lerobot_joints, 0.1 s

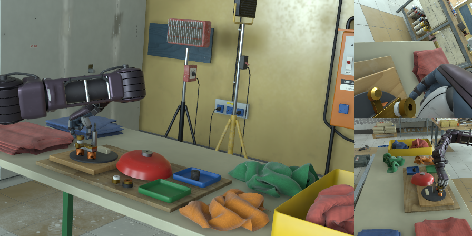R joints 99 32 -106 93 124 -47 -68, 501 2 104, 24 7 -97, -32 95 -1, 18, tips 12 18 105, 13 61 106, 5 36 62, -8 34 55, -18 33 49. Torso joints 565. Base. Camera -644 -1061 505, 84 51 -20, 53 -84 7
{"j1.pos": 98.9, "j2.pos": 31.9, "j3.pos": -106.3, "j4.pos": 92.7, "j5.pos": 123.7, "j6.pos": -46.9, "j7.pos": -67.6, "grip.pos": 22, "thumb_x.pos": 12.2, "thumb_y.pos": 17.8, "thumb_z.pos": 104.5, "index_x.pos": 12.7, "index_y.pos": 60.6, "index_z.pos": 105.5, "middle_x.pos": 5.3, "middle_y.pos": 36.3, "middle_z.pos": 62.2, "ring_x.pos": -8.3, "ring_y.pos": 33.9, "ring_z.pos": 55.1, "little_x.pos": -18.2, "little_y.pos": 32.9, "little_z.pos": 48.9, "t1.pos": 565.4, "forward.pos": 0.0, "left.pos": 0.0, "turn_left.pos": 0.0}

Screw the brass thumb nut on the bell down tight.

{"j1.pos": 93.3, "j2.pos": 26.6, "j3.pos": -98.6, "j4.pos": 78.9, "j5.pos": 131.6, "j6.pos": -67.9, "j7.pos": -96.0, "grip.pos": 22, "thumb_x.pos": 12.1, "thumb_y.pos": 18.0, "thumb_z.pos": 104.5, "index_x.pos": 12.6, "index_y.pos": 60.3, "index_z.pos": 105.5, "middle_x.pos": 5.2, "middle_y.pos": 36.2, "middle_z.pos": 62.3, "ring_x.pos": -8.3, "ring_y.pos": 33.9, "ring_z.pos": 55.0, "little_x.pos": -18.1, "little_y.pos": 33.0, "little_z.pos": 48.7, "t1.pos": 564.3, "forward.pos": 0.1, "left.pos": 0.0, "turn_left.pos": 0.0}
